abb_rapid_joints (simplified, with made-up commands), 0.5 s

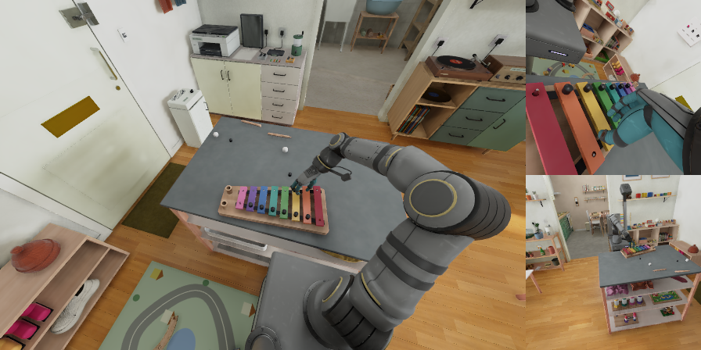R joints 31 31 46 102 13 69 -115, 412 115 99, -1 0 -100, -53 85 0, 26, tips 13 20 104, 18 59 105, 3 59 105. Torso joints 515. Base. Head 15 52. Camera 30 161 664, 58 17 -79, 26 -97 -1
MoveAbsJ [31.3,31.5,46.3,101.5,12.6,69.0,-114.6], v10, fine, tool0;
g_MoveTo 26.1;
Set_thumb [12.9,20.0,104.5];
Set_index [17.6,58.7,105.0];
Set_middle [3.2,58.7,105.2];
Set_torso [515.2];
Set_base [0.0,0.0,0.0];
Set_head [15.1,52.0];

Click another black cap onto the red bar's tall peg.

MoveAbsJ [14.3,50.0,37.1,74.2,10.3,61.6,-94.0], v300, fine, tool0;
g_MoveTo 26.7;
Set_thumb [13.0,20.3,104.6];
Set_index [17.6,58.8,105.0];
Set_middle [3.3,58.4,105.0];
Set_base [0.0,0.2,0.0];
Set_head [15.0,52.0];
